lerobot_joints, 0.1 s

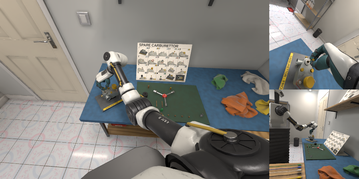R joints 47 -4 66 39 -98 -67, 591 -69 139, 3 10 -100, 17 98 10, 2, tips 15 36 124, 24 52 125, 6 55 125, -10 41 61, -22 40 55. Torso joints 395. Base. Head -26 49. Camera 69 -36 694, 58 -28 -76, -43 -90 0
{"j1.pos": 46.7, "j2.pos": -4.3, "j3.pos": 65.7, "j4.pos": 38.6, "j5.pos": -97.7, "j6.pos": -67.2, "grip.pos": 2, "thumb_x.pos": 15.3, "thumb_y.pos": 36.5, "thumb_z.pos": 124.3, "index_x.pos": 24.1, "index_y.pos": 52.5, "index_z.pos": 125.3, "middle_x.pos": 6.1, "middle_y.pos": 54.9, "middle_z.pos": 125.3, "ring_x.pos": -10.3, "ring_y.pos": 40.8, "ring_z.pos": 61.0, "little_x.pos": -21.6, "little_y.pos": 40.2, "little_z.pos": 55.1, "t1.pos": 395.0, "forward.pos": 0.0, "left.pos": 0.0, "turn_left.pos": 0.0, "pan.pos": -25.7, "tilt.pos": 48.8}

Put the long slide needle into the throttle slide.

{"j1.pos": 46.2, "j2.pos": -4.3, "j3.pos": 64.9, "j4.pos": 38.5, "j5.pos": -96.7, "j6.pos": -68.0, "grip.pos": 0, "thumb_x.pos": 16.0, "thumb_y.pos": 40.5, "thumb_z.pos": 123.3, "index_x.pos": 23.3, "index_y.pos": 49.9, "index_z.pos": 124.3, "middle_x.pos": 6.0, "middle_y.pos": 53.8, "middle_z.pos": 124.6, "ring_x.pos": -10.1, "ring_y.pos": 40.6, "ring_z.pos": 61.2, "little_x.pos": -21.2, "little_y.pos": 40.2, "little_z.pos": 55.0, "t1.pos": 395.0, "forward.pos": 0.0, "left.pos": 0.0, "turn_left.pos": 0.0, "pan.pos": -25.6, "tilt.pos": 48.7}
